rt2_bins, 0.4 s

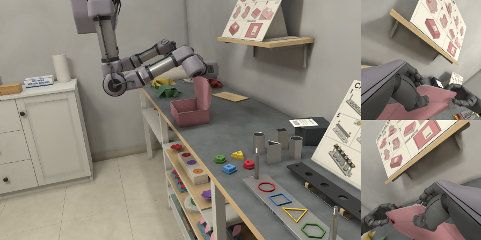R 457 -67 1063, -5 95 -31, 100 4 -1, 26, tips 15 26 124, 22 67 125, 5 68 125, -13 68 122, -33 69 110. L 451 88 1063, 4 -95 -31, -100 -4 1, 26, tips 15 -26 124, 22 -67 126, 5 -67 125, -13 -68 122, -33 -68 109. Base. Camera 124 -1464 1318, 13 93 -33, 98 -16 -8

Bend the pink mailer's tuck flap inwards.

0 128 128 128 128 128 128 220 128 133 128 128 123 128 128 123 128 128 123 128 129 122 128 128 128 128 128 128 128 225 128 123 128 127 134 128 128 133 128 128 133 128 129 134 128 128 128 128
